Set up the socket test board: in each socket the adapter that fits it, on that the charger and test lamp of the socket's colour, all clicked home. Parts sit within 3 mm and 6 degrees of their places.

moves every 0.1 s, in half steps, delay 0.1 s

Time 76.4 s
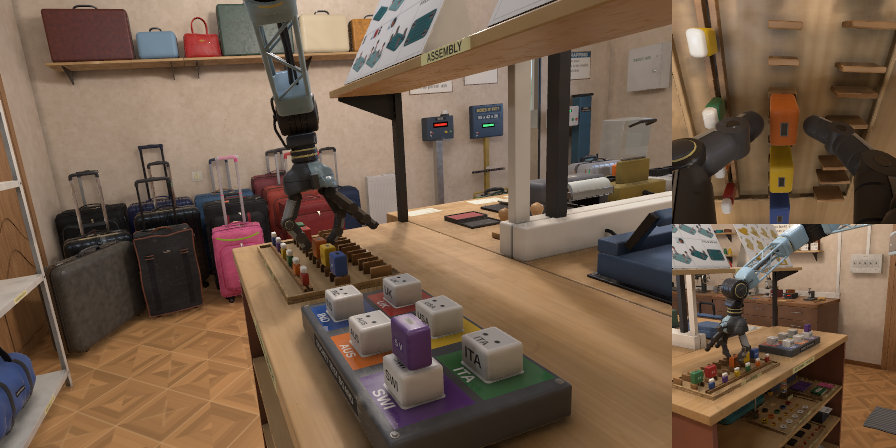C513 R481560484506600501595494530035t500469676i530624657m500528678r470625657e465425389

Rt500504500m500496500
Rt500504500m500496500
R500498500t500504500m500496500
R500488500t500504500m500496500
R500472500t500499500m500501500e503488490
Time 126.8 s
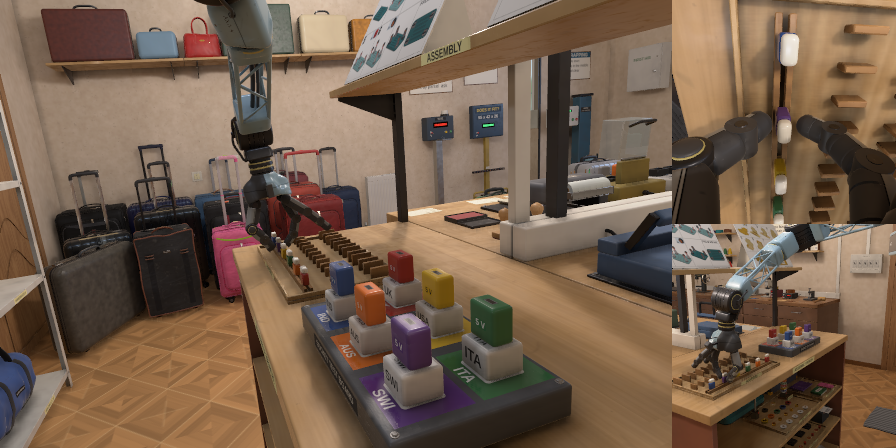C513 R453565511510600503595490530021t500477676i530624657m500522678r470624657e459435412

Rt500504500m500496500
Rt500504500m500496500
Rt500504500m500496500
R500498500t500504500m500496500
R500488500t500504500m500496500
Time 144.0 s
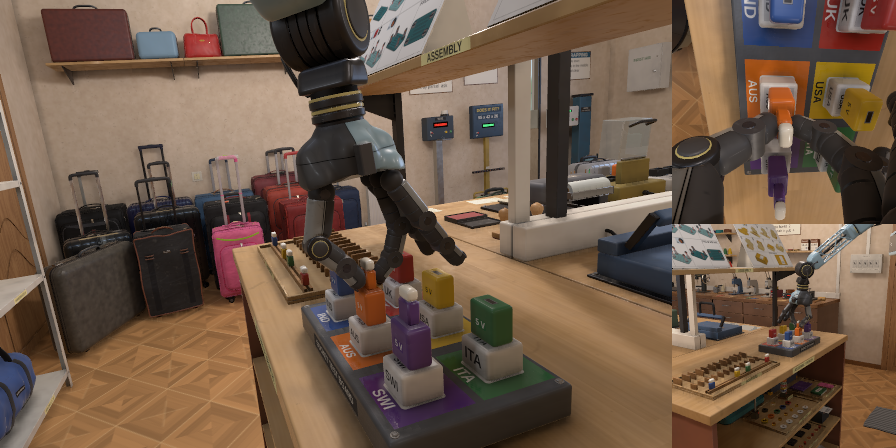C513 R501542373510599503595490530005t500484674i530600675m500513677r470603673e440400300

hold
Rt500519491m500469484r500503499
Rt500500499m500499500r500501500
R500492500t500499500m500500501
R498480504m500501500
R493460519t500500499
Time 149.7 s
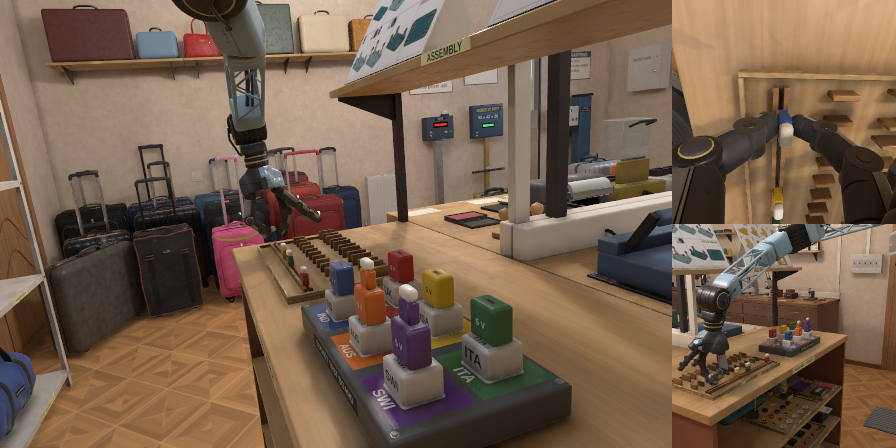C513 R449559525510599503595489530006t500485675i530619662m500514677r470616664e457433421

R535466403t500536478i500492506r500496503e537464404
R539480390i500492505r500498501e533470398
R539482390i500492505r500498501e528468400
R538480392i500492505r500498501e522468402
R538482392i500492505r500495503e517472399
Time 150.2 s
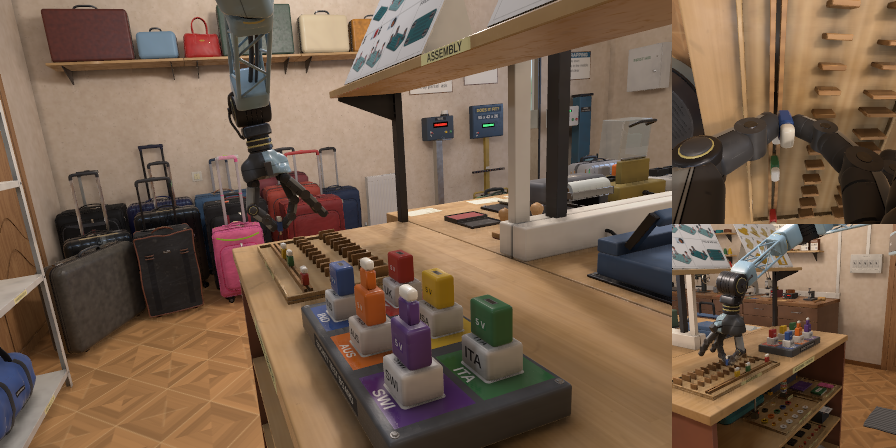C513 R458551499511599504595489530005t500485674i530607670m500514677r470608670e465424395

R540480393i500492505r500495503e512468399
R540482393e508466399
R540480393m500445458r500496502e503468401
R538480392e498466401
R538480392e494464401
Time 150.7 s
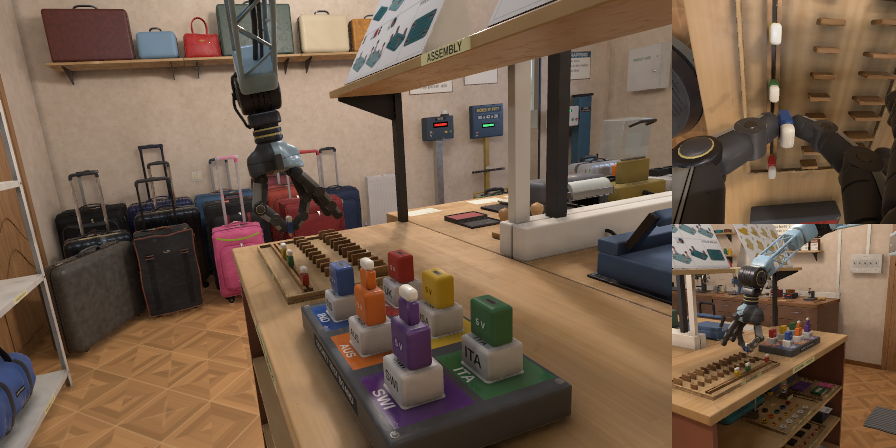C513 R468545471510599504595489530005t500485674i530598675m500514677r470602673e466415368

R538484392i500500499r500497501e490468403
R540480393
R540482393i500499500r500497501e481464408
R537482393499500502500i500497501r500496502e477468408
R538480392e472470408
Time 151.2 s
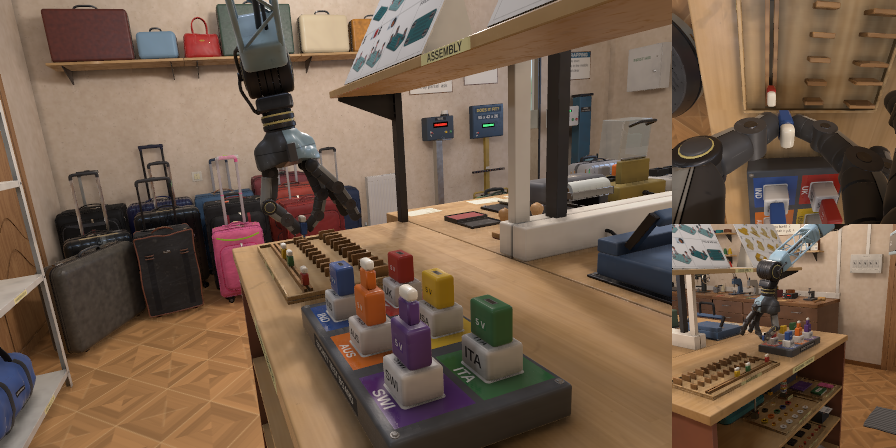C513 R477541443510599503595489530005t500485674i530598675m500514677r470598675e462406343

R538480392e469468411
R538480392e467468419
R537482393e465470422
R539480394e464470429
R537486398e462474432
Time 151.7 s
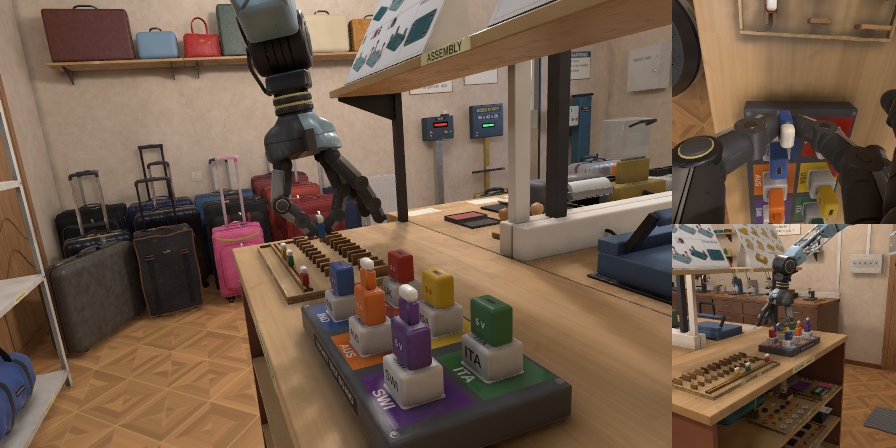C513 R487535415510599503595490530005t500485674i530595676m500514677r470595676e453398321

R532492409e466484443
R521504439
R511512470
R504514491
hold
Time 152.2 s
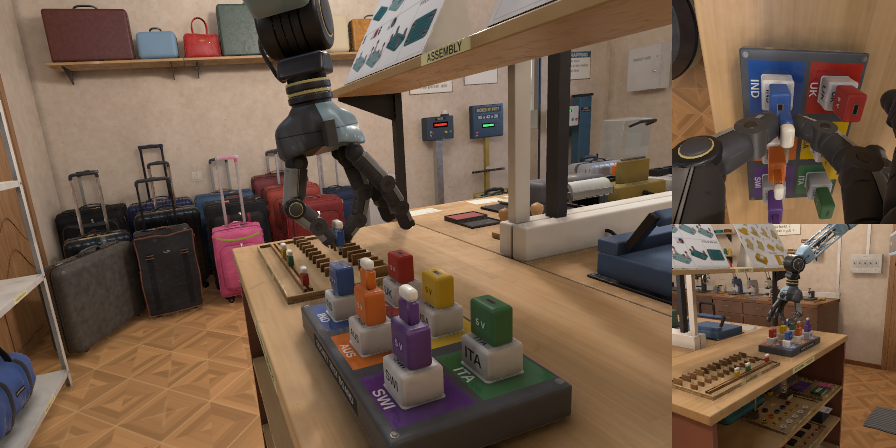C513 R493535398509599504595490530005t500485674i530595676m500514677r470595676e448397312

hold
hold
R496504498499500497500
R496510498501500494500
R496516500
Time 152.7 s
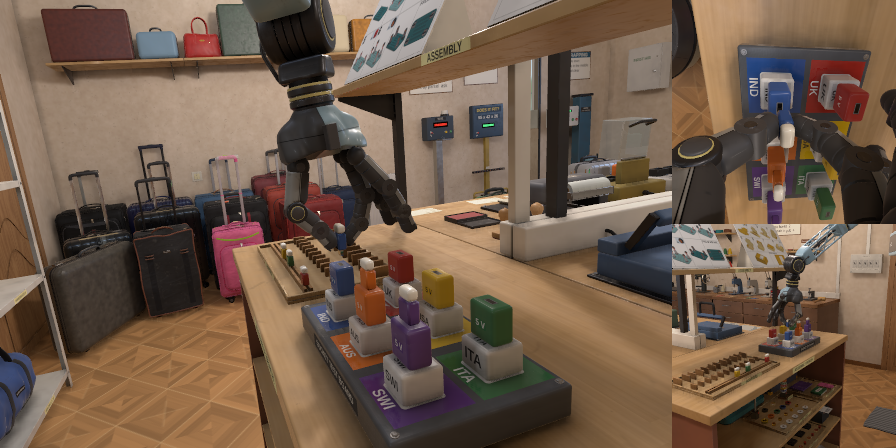C513 R493536398510599503595489530005t500485674i530595676m500514677r470595676e448397312

R496520500
R499522502
R500520500
R500518500
R498522499e501522498
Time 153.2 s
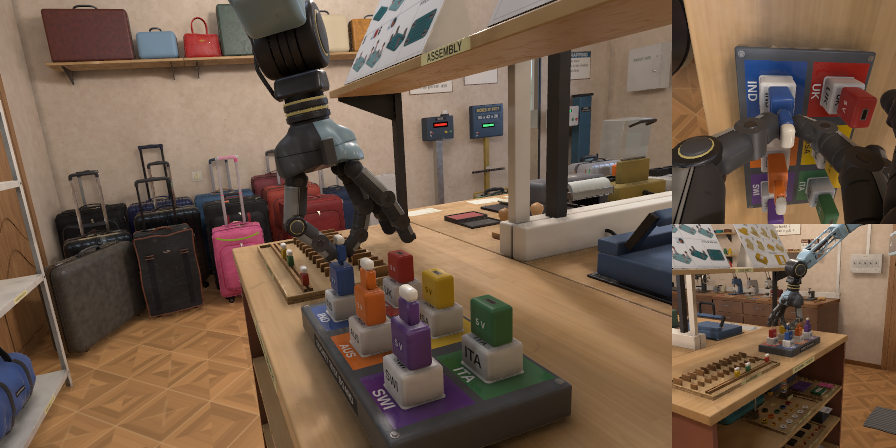C513 R493540398512599504594487530005t500486674i530595676m500514677r470595676e448400313

R500528500
R499530497
R500524500
Rm500445460r500499500
R501514498
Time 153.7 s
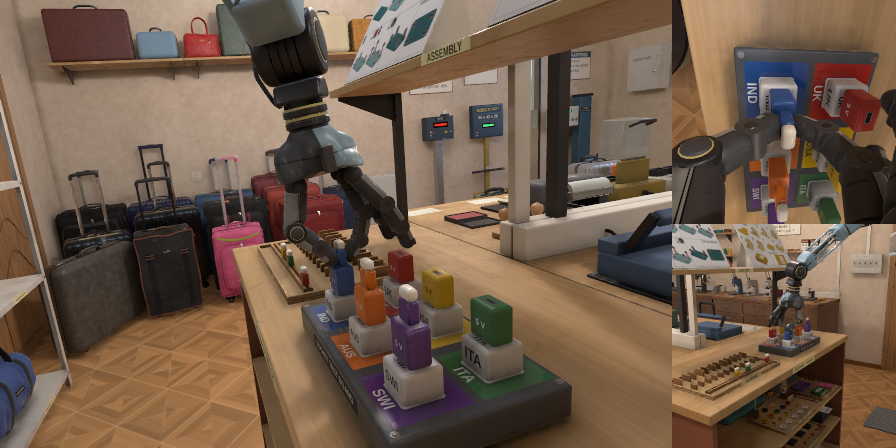C513 R493542398513599504594486530005t500486674i530595676m500514677r470595676e448402313

R501506498
R500504500
R500502500
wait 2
R500504500t500519491m500468484
Rt500501500m500499500
R500492500t500499500m500500501
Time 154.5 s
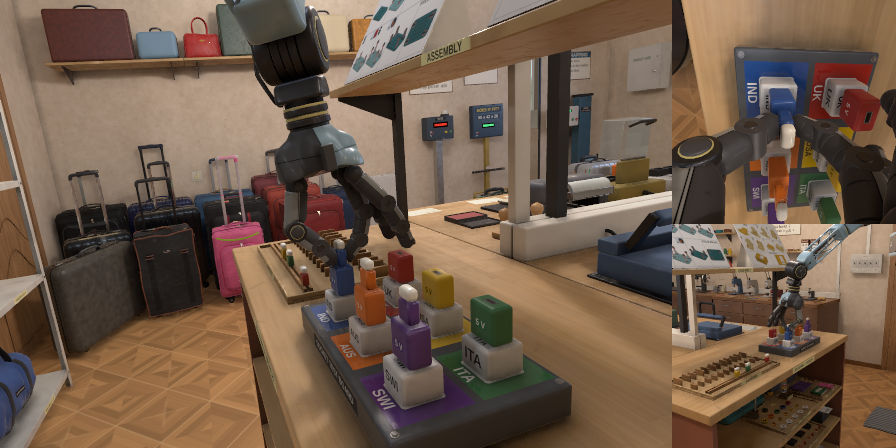C513 R493542398513599504594487530006t500485674i530595676m500514678r470594676e448401313

R499480502m500500499
R493462519t500500499m500499499e499478502
R483454543t500500499m500500499e507476517
R472476573t500496499i500502499m500504499r500502499e523494543
R466508595t500490501i500515492m500509500r500515492e536520563
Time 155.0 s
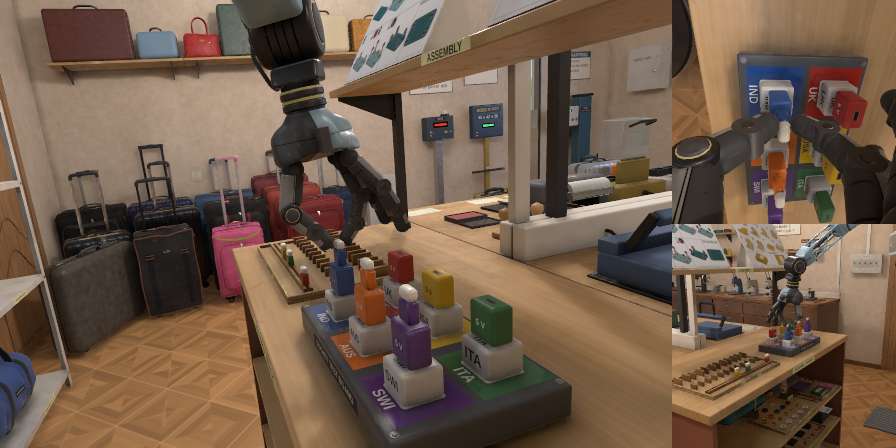C513 R491535403513599504594487530010t500483674i530595676m500516678r470594676e450397316

R461526606t500489501i500517491m500510500r500517491e541534574
R462526604i500516490m500507501r500517490e539536578
R460524603499500502500t500495501i500515489r500515489e536542580
R461524606t500497501i500513490r500514490e533540586
R461526606i500509494m500501500r500510492
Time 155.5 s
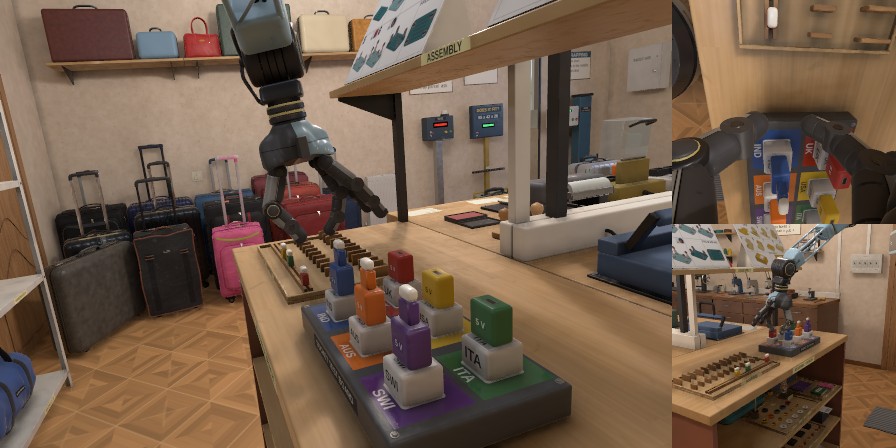C513 R481541430511599503595488530030t500472675i530617663m500526678r470616664e460407337

R464524605i500505496e526536587
R460526603i500502498r500502498
R460526603e517546591
R462524604502500501500r500501499e513544591
R463524602e509538589
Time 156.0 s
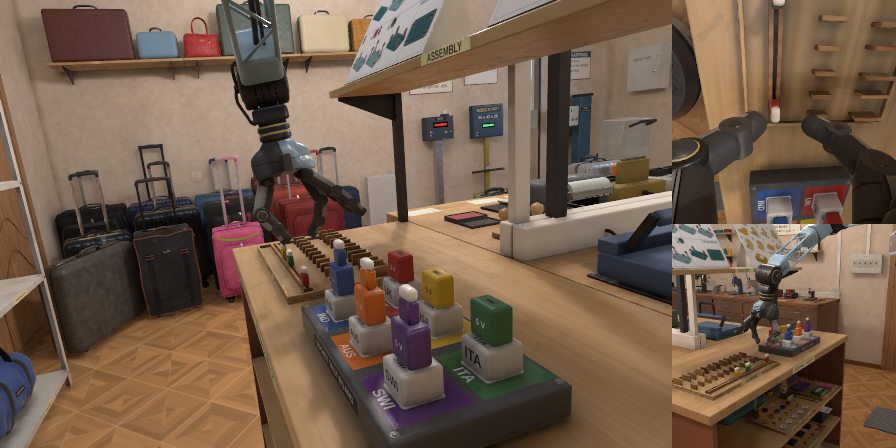C513 R472547455511599503595489530032t500471676i530624657m500527678r470624657e465415356

R464526594e505538589
R468528582500500500500e501536579
R479526556e498530557
R489522530e497524532
R497514510
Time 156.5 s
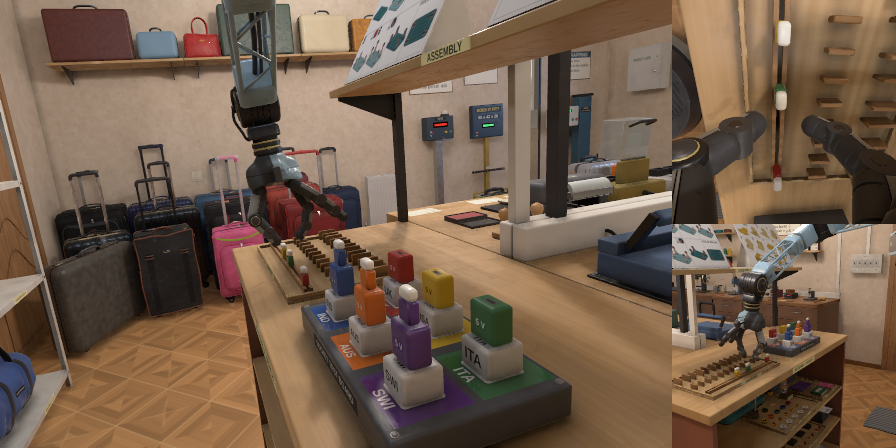C513 R464554478510599502595489530032t500471676i530624657m500527678r470624657e466425379

hold
hold
hold
hold
hold
hold
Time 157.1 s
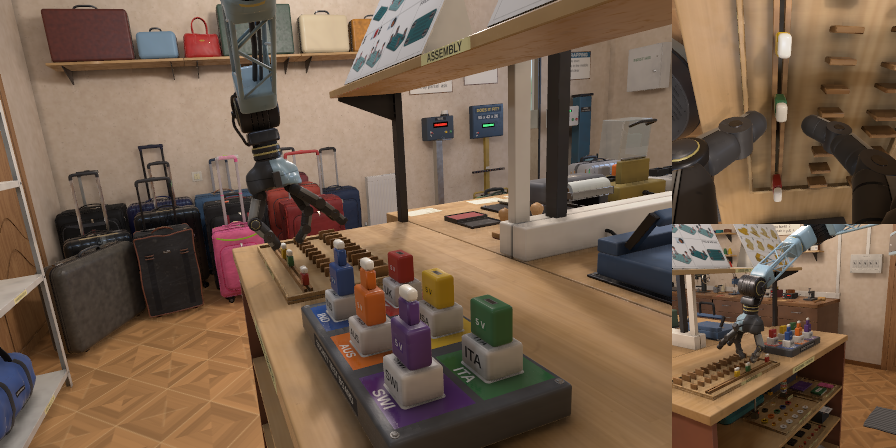C513 R463555479510599503595489530032t500471676i530624657m500527678r470624657e466426379

hold
R501512498t500503500m500496500
R501524498t500505500m500495500
R500536500m500495500
R500540500t500505500m500495500
R500536500t500505500m500495500
R500526500t500505500m500495500e496524503
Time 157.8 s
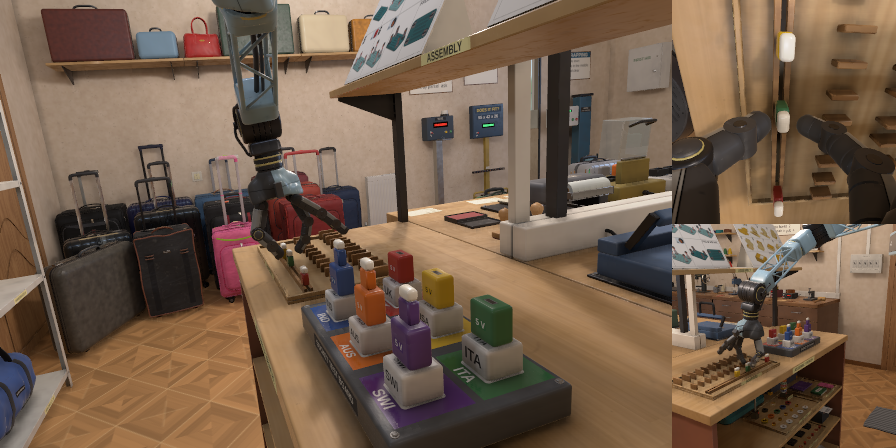C513 R464562478510599503595489530022t500476676i530624657m500522678r470624657e465430380

R500514500t500505500m500495500
Rt500505500m500495500
R500498500500498500500t500505500m500495500
R500498500t500501500m500499500
R500486500t500514494i500497503m500477489r500497503
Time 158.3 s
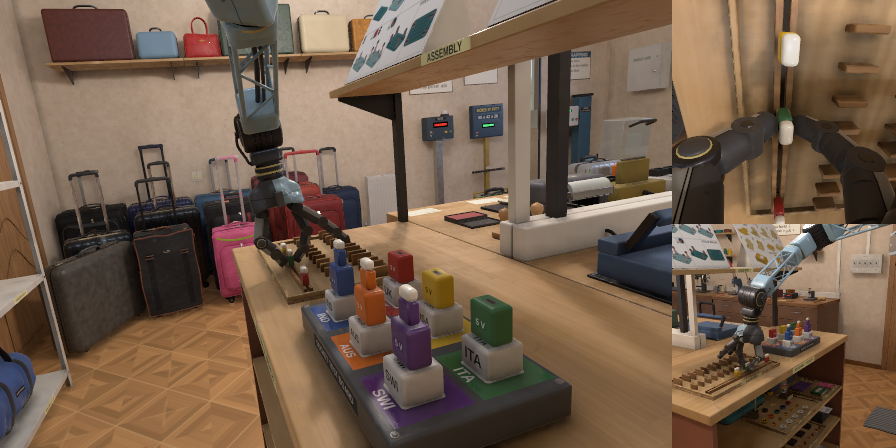C513 R464566478510599503595489530010t500482676i530624657m500516679r470624657e465433381

R501470498t500528485i500495505m500457473r500494505
R507446486t500538476i500492506m500446458r500493506
R517432470i500492506m500447460r500492506e506452456
R533436443t500537477i500492506m500447460r500492506e504448428
R545454418t500536478i500492505r500492506e500456415
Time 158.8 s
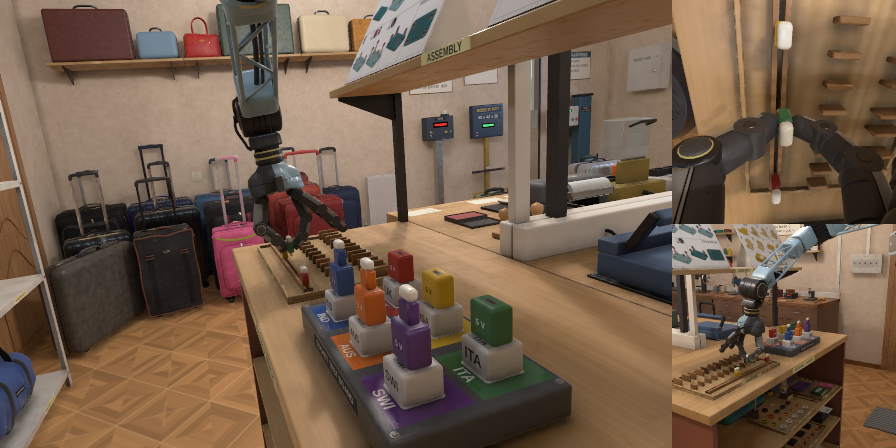C513 R465556476511599503595489531005t500485675i530616663m500513677r470618663e466425376

R553466403i500492505r500492505e495458406
R556472401i500492505r500492505e491462406
R556476401i500492505r500492505
R556476401i500492505r500492505e486464417
R553476402i500492504r500492504
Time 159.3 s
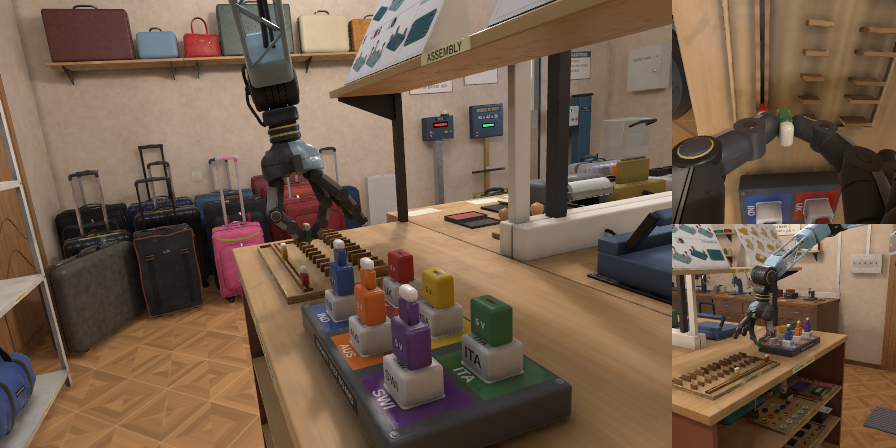C513 R478546452510599503595489531005t500485674i530605671m500513677r470606671e464414353

R553476402i500493504r500493503e478470422
R556476401499500502500e476472423
R556476401i500496502r500496502e473474424
R555474402e472474430
R553476402e469476431
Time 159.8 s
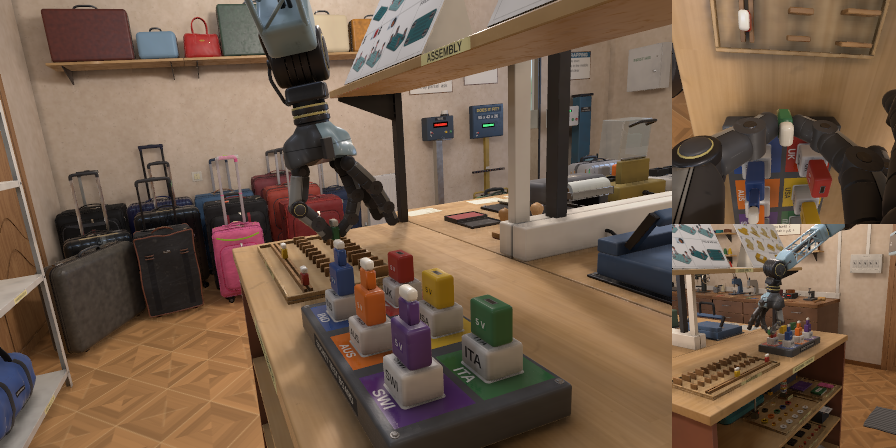C513 R493540426510599503595490531005t500485674i530596676m500513677r470596675e458406332

R555474402e470478438
R555476402e470480443
R555476402e469484445
R555476402500502500500
R556476401
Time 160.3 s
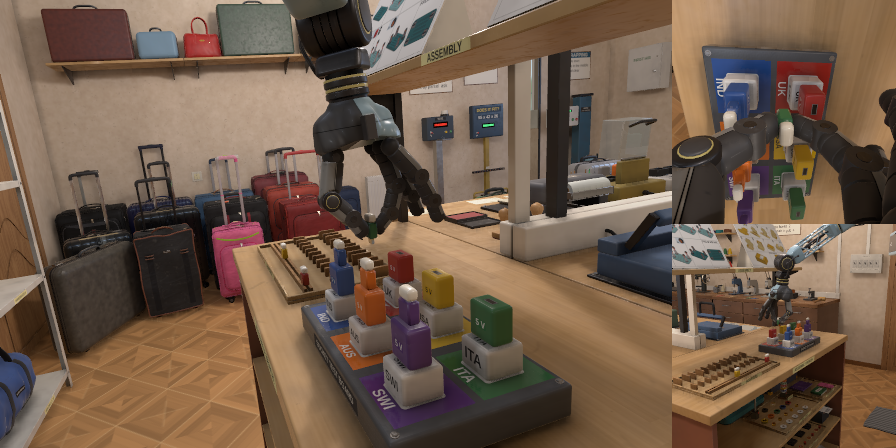C513 R507534400509600503595490531005t500485674i530594677m500513677r470594676e450401316

R553476402
R553476402e470494456
R555478402e473504460
R556484401e477508466
R554496404e482516473
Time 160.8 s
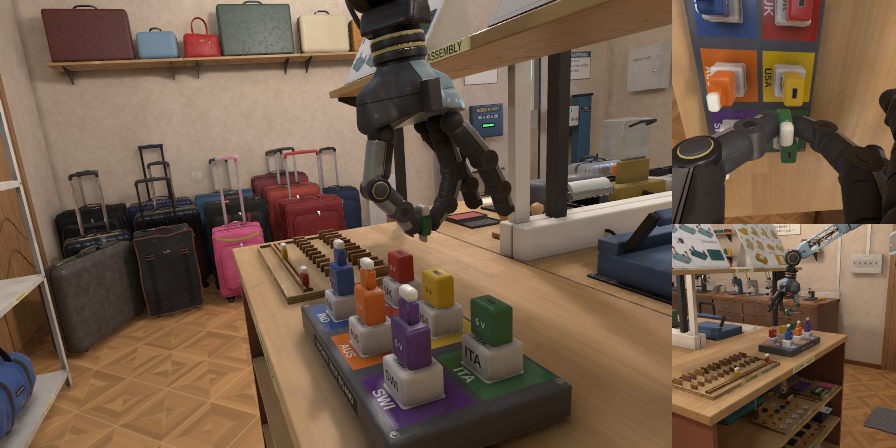C513 R522527372509600503595490530005t500485674i530594677m500513677r470594676e441399303

R546522416
R537544436
R521548463
R507538486
R500518500
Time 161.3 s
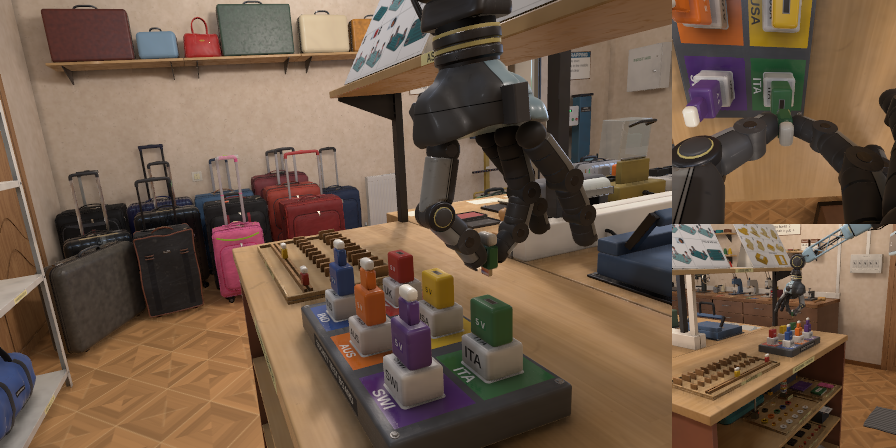C513 R532535355509600503595490530005t500485674i530594677m500513677r470594676e440408300

R499506502
hold
hold
hold
hold
hold
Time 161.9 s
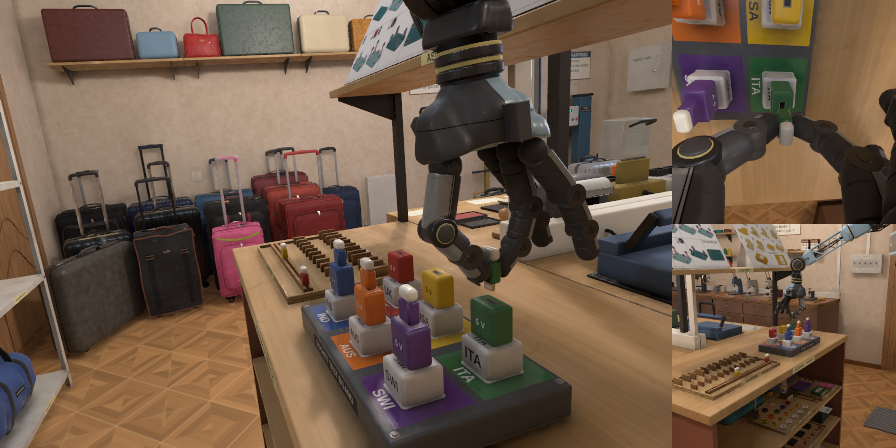C513 R532536355510599503595490530005t500485674i530594677m500513677r470594676e441408301

R499498502
hold
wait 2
R502504501
R502510501500498500500
R502516501
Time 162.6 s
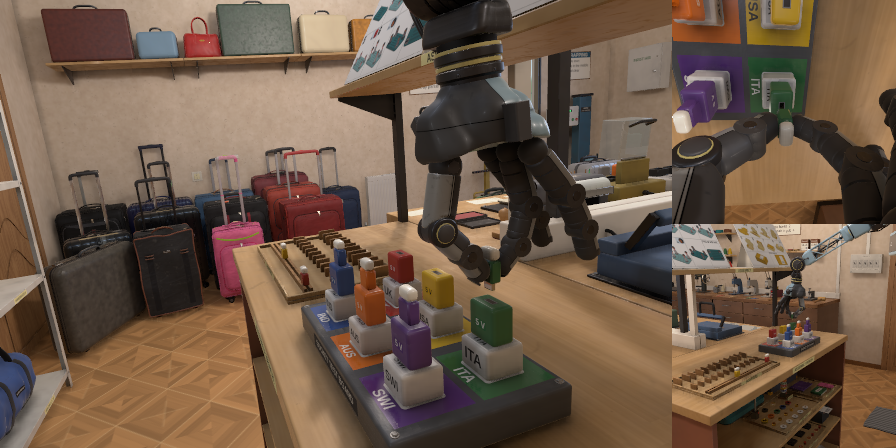C513 R532537355510599503595490531005t500485674i530594677m500513677r470594676e441409301

R500520500
R500522500
R500520500
R500518500
R498524499
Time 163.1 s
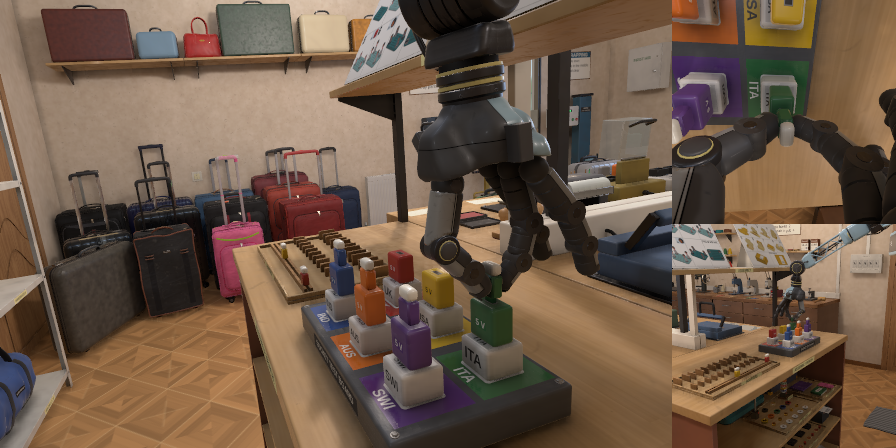C513 R532540355510599503595490531005t500485674i530594677m500514677r470594676e441411302

R498528499
R498532499
hold
hold
R500516500
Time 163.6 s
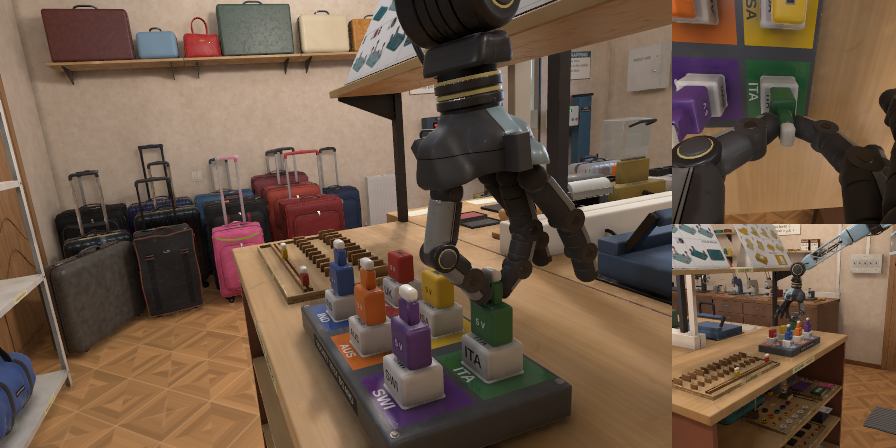C513 R532542355510599503594489531005t500486674i530594677m500514677r470594677e442413302

R500508500
R500504500
R500502500
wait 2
R500504500t500519491m500469484
Rt500501500m500499500
R500492500t500499500m500500501
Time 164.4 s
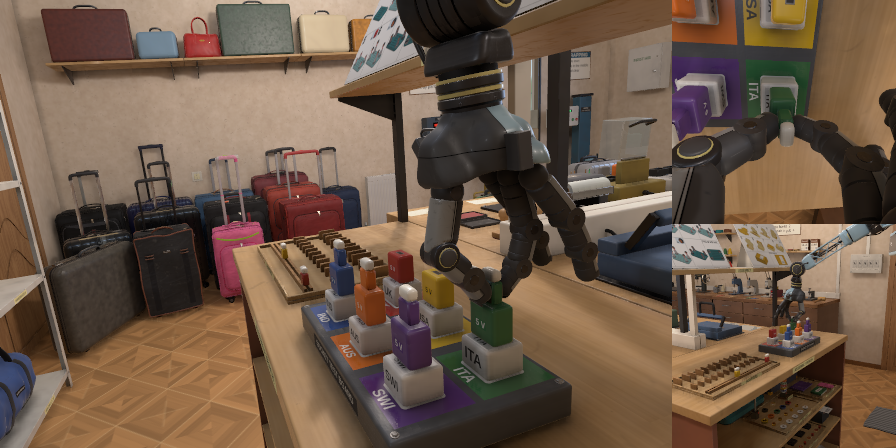C513 R532542355510599503595490531006t500485674i530594677m500514677r470594677e442412302

R498478504
R493456519t500500499m500499499
R487444540t500500499m500500499
R476464571t500496500i500502499m500504499r500502499e507474513
R467496598t500490501i500516491m500510500r500515492e518492527
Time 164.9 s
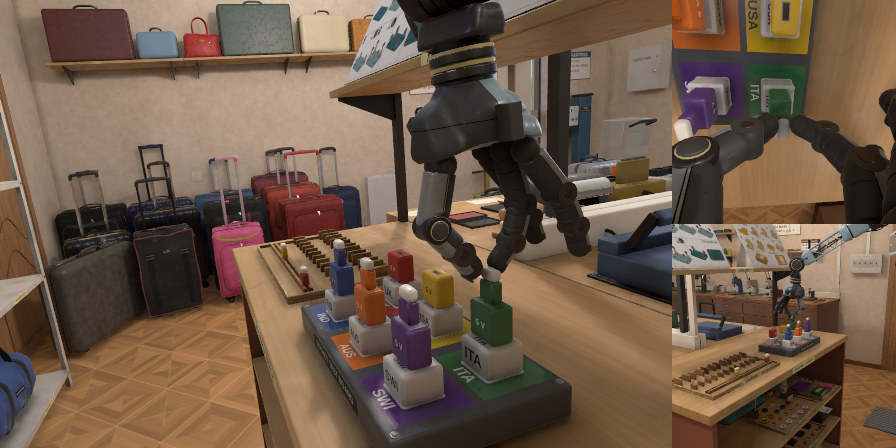C513 R530533361510599503595489531009t500483674i530594677m500516678r470594676e442405303

R464514609t500489501i500523487m500510500r500520489e529502541
R465514610t500492501i500523485r500522486e533500550
R464516609t500495501i500515489r500516489e532502552
R464516609i500505495m500502501r500511491
R464516609i500503497
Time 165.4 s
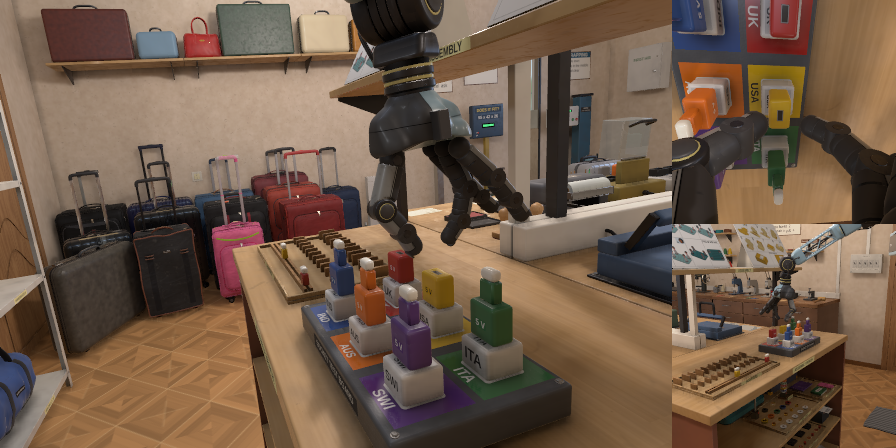C513 R522536386510599503595490531030t500472675i530617663m500526678r470618663e449406312

R461516610i500503497r500502498
R464514609e530512562
R464514609r500503497e530518566
R464516609r500505496e526518564
R464514609
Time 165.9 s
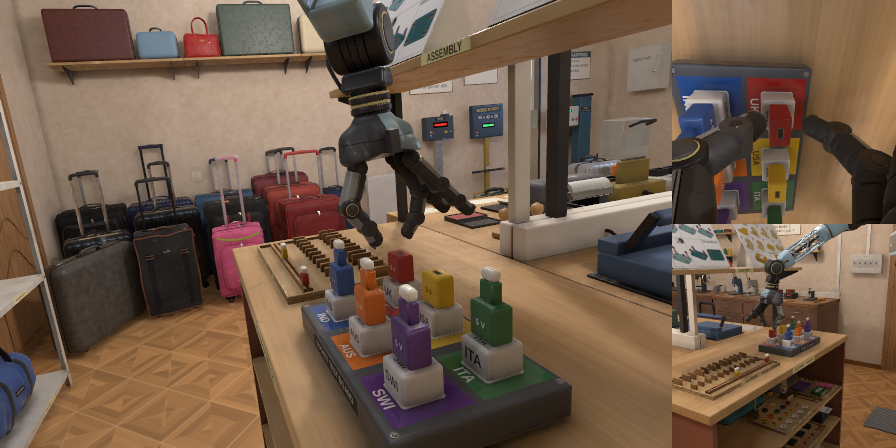C513 R513540414510600503595490531033t500471676i530616665m500527678r470620661e457408329

R459516609
R455514607i500506495r500504496e523516574
R449516602e521518571
R443514597
R435516595501500498500i500505496r500504496e513516569
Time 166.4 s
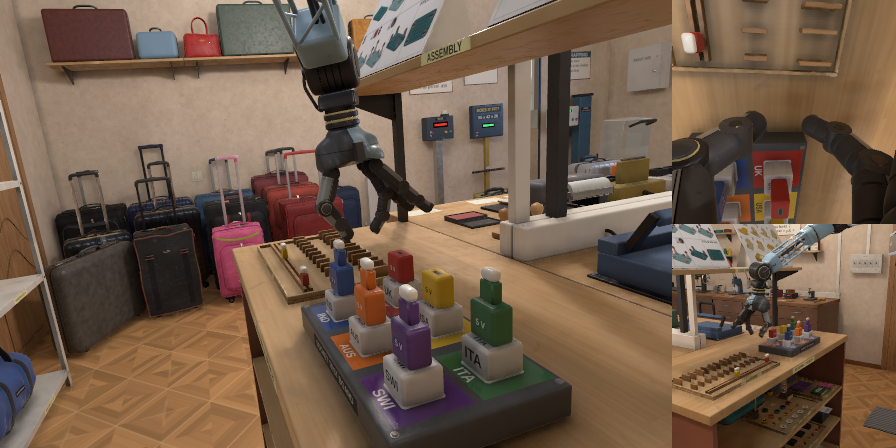C513 R501544445509600503595490531033t500471676i530618663m500527678r470622659e464413353

R429512592i500505496e510518565
R425514588i500505496e508522569
R424514585i500504496e506516568
R423514587i500503497e505518576
R423512587e502518577
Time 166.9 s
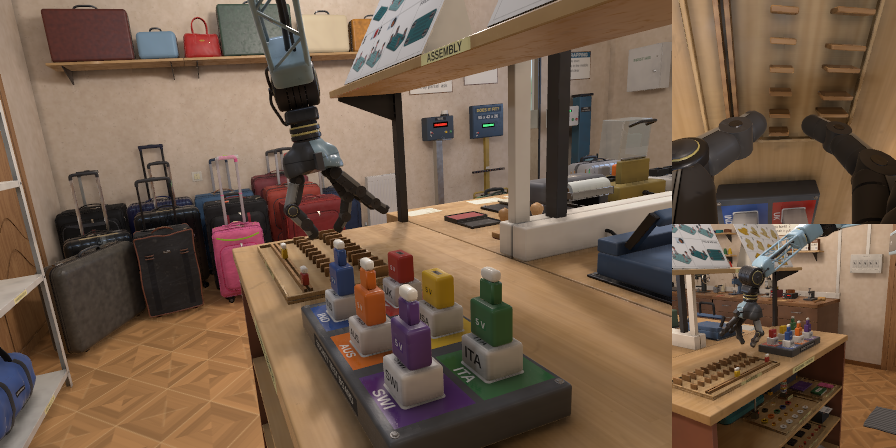C513 R484548466510599503595489531033t500471676i530623659m500527678r470622659e466416367

R424512585e499520578
R423514582e496526581
R429516581e493526577
R438516572e491524572
R456520547e492526547
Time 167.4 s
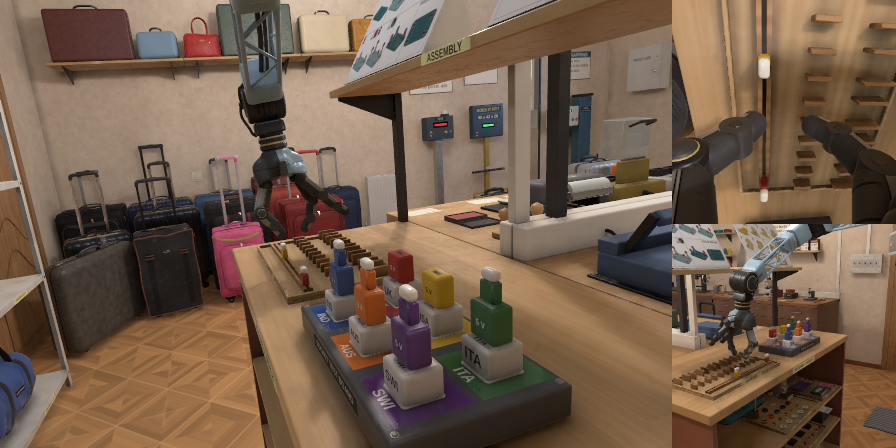C513 R465551488510599503595489531033t500471676i530625657m500527678r470622659e466422388

R476520526e495520524
R492514507e497512510
R499506502e499504502
Re500500500
hold
